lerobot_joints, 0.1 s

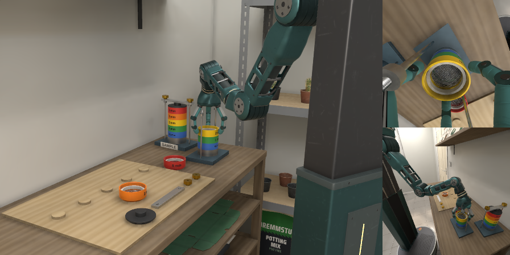R joints 2 26 89 -19 -80 -154, 573 -55 119, -1 0 -100, -85 52 1, 86, tips 0 -51 152, 44 26 153, -44 26 153. Torso joints 787. Base. Camera -692 769 509, 83 -49 -25, -50 -86 2
{"j1.pos": 2.3, "j2.pos": 26.3, "j3.pos": 88.8, "j4.pos": -18.7, "j5.pos": -79.8, "j6.pos": -153.5, "grip.pos": 58, "thumb_x.pos": 0.0, "thumb_y.pos": -51.1, "thumb_z.pos": 152.4, "index_x.pos": 44.3, "index_y.pos": 25.6, "index_z.pos": 152.7, "middle_x.pos": -44.3, "middle_y.pos": 25.6, "middle_z.pos": 152.5, "t1.pos": 787.3, "forward.pos": 0.0, "left.pos": 0.0, "turn_left.pos": 0.0}

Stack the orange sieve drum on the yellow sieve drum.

{"j1.pos": 2.3, "j2.pos": 26.4, "j3.pos": 88.7, "j4.pos": -18.7, "j5.pos": -79.8, "j6.pos": -153.5, "grip.pos": 62, "thumb_x.pos": 0.0, "thumb_y.pos": -54.1, "thumb_z.pos": 152.4, "index_x.pos": 46.8, "index_y.pos": 27.1, "index_z.pos": 152.6, "middle_x.pos": -46.8, "middle_y.pos": 27.1, "middle_z.pos": 152.5, "t1.pos": 787.4, "forward.pos": -0.3, "left.pos": 0.0, "turn_left.pos": 0.0}
